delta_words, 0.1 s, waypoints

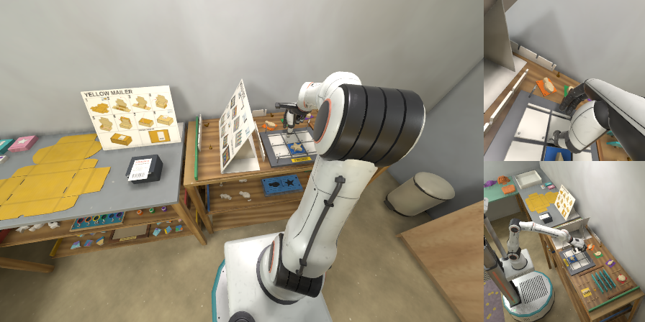R 246 552 684, 0 100 -2, 12 2 99, 51, tips 21 31 177, 34 103 178, 9 103 178, -14 57 94, -30 55 84. Base. Camera 652, 0 77 64, 100 0 0

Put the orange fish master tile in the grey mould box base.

R left 33 away 73 tipaway 1 cw 15 tipright 1 open 1t500500500i500500500m500499499r500499500l500500500 B500501500
